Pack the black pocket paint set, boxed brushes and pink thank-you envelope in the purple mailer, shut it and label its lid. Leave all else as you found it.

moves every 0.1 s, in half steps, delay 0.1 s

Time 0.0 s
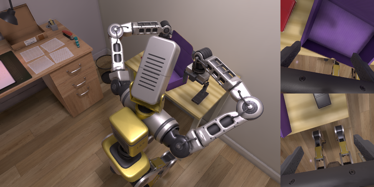C551 R569687414500600500564500423110e603645351 L534700493500600500564500424110e464642476

hold
R506500485500506500500
R517502461502514501500
R528502438502524501500
R534504423503530502500
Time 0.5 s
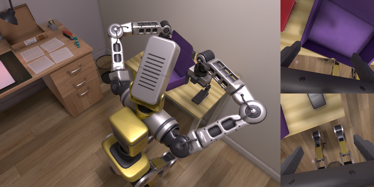C551 R573687406500600501556501417110e606646343 L534700493500600500564500424110e464642476

R539504414503534502500e516516399
R539504410502536501500e509518395
R539504410502536501500e505526397
R539504410503534504500e500536399
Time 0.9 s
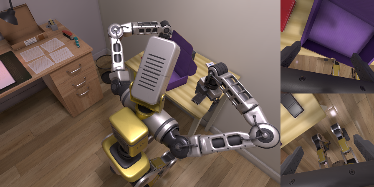C551 R582688385499600504530504405110e608650320 L534700493500600500564500424110e464642476

R541504411503534504500e493542399
R541504411501534503500
R539504414501534503500
R538502416501534503500
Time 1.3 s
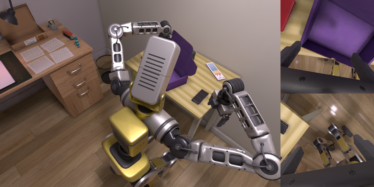C551 R590689368497600506507507400110e606661299 L534700493500600500564500424110e464642476

R531502428502528501500
R523502447502520501500
R513502468499512502500
R507500488
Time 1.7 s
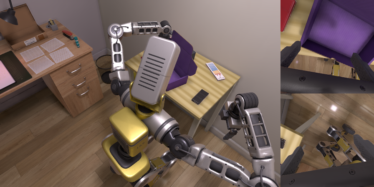C551 R596690355497600508490508401110e602670288 L534700493500600500564500424110e464642476

hold
hold
hold
R500500500 B496500504
B484500513
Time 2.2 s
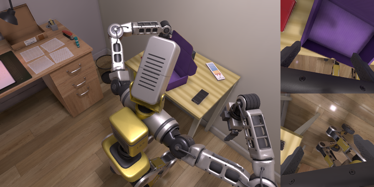C551 R596690356497600507491507401110e602670288 L534700493500600500565500424110e464642476

B469499525
R496498500501500498500 B456499536
L497498498 B447498543
B442498547
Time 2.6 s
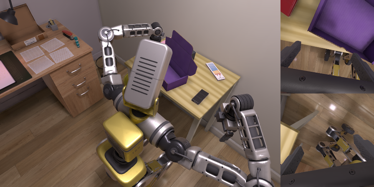C551 R586690354497600507499507400110e597670287 L513700486500600500571500429110e440642460

B442497548
L500500500 B446498544
B455498537
B468499527
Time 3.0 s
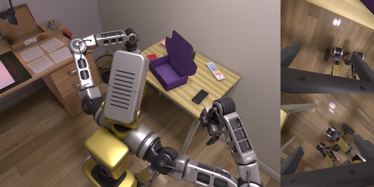C551 R567690348496600507514507401110e589669285 L475700468500600500580500441110e411642435

B483499515
R504502500 L505502503
hold
L502500501
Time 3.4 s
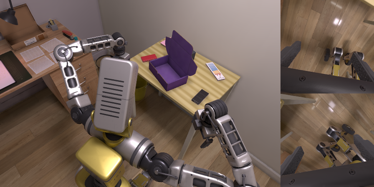C551 R565690347496600507517508402110e588670284 L470700465500600500582500443110e406642430

hold
hold
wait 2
L499500502
L495498504503502499500
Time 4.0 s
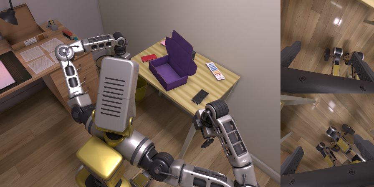C551 R565690347496600507517507402110e588670284 L470700465500600500582500443110e407642430

L493496508505504498500
L489494512505506498500
L484492516508510498500e486498492
L481488521511512497500e480496486
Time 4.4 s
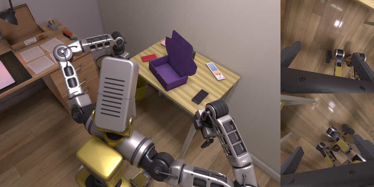C551 R565690347496600507517507402110e588670284 L467699468501600504579502439110e404642429

L477486524514514496500e476498486
L474486526515516497500e471500486
L470484529517518498500e469502485
L466480531520522497500e466504483
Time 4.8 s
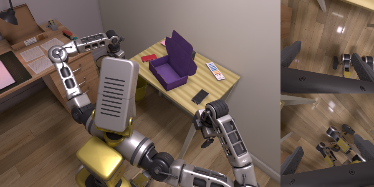C551 R565690347496600507517507402110e588670284 L461695474505598517570509429110e398642426

L462480534522524498500e462506481
L460480535523526499500e462508478
L460480535524528502500e459514479
L460478535526530503500e459518479
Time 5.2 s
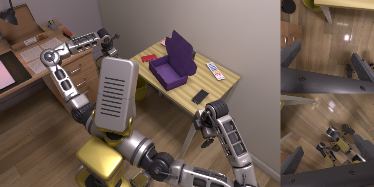C551 R565690347496600507517507402110e588670284 L452690482511594532554522419110e389645422

L458478534528534504500e457520478
L461480533531536506500e455526477
L462480534533538507500e456530480
L466480531534540510500e458536481
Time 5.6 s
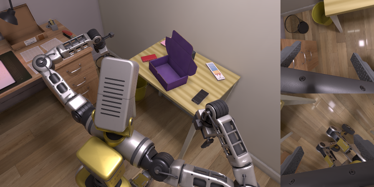C551 R565690347496600507517508402110e588670284 L443686489518585549529543415110e380650417

L470480529536540513500e461540483
L478482527539542517500e466544488
L485480526541544521500e468548491
L496480523545546523500e473552494
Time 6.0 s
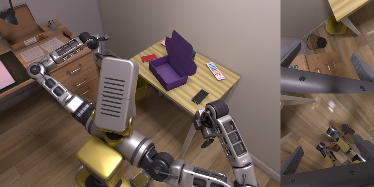C551 R565690347496600507517508402110e588670284 L439682494525573564499566425110e372660414

L507476520546546524500e478556499
L515470518548544525500
L519460515549538523500e490548506
L516450512547526518500e494542506
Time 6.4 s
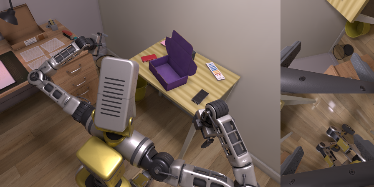C551 R565690347496600507517507402110e588670284 L442675498537553576466584458110e368671414

L510438510544512507500e495536504
L507430508540504495500e499530506
L513426510537502484500e503528511
L530428512535504471500e507530520
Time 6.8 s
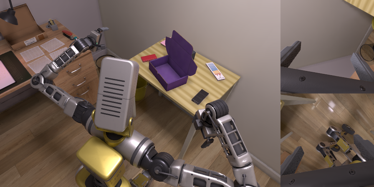C551 R565690347496600507517508402110e588670284 L444661500542527587465593488110e368679416

L564440513530514455500
L600462510522528446500
Re499500502 L618488502514540451500e537536544
L616500490518544464500e536524539
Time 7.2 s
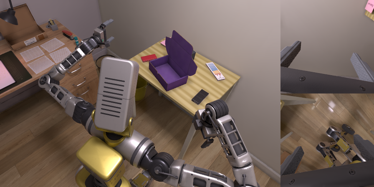C551 R565690347496600507517507402110e588670284 L467652502564491576503599510110e374687425

L606494475530546480500e533516535
L598496461543544497500e533516530
L587488448561538509500
L579486434580532522500
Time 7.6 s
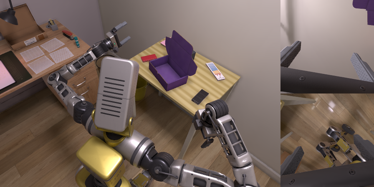C551 R565690347496600507517507402110e588670284 L485651494582471549511592537110e382690432

L571488423598526530500
L559494416616522535500
Re500502500 L549510417624518536500e524480518
L539528423627518535500e523476513
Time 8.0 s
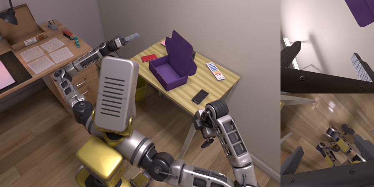C551 R565690347496600507517507402110e588670284 L500651475596473503505526597110e388687436

L529546432624520533500e523472513
L519562442619524533500e521470512
L504574456615528533500e517466507
L491582472607530535500e514462503
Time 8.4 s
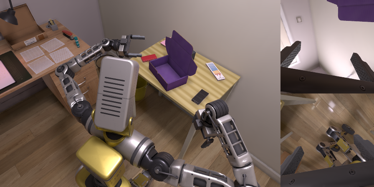C551 R565690347496600507517507402110e588670284 L503665464596510475526445580110e392680439

L477582487599532535500e514466503
L465580501591536538500e516468504
L453576515583538540500e513464501
L441568524573538541500e512466500
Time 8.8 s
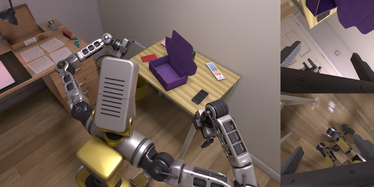C551 R565690347496600507517507402110e588670284 L496680464582549471556422528110e395673439

L430556530564536541500e506464494
L426546534557536541500e506466494
L420532535547534543500e507470495
L418522536538530542500e506472494
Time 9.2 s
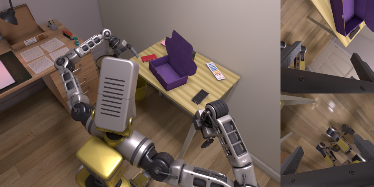C551 R565690347496600507517507402110e588670284 L477690472551584483581446475110e396666438

L419514534533526539500e504472493
L421504531527524538500e503472490
L425496527522522535500e504478493
L431492521516518532500e500480491
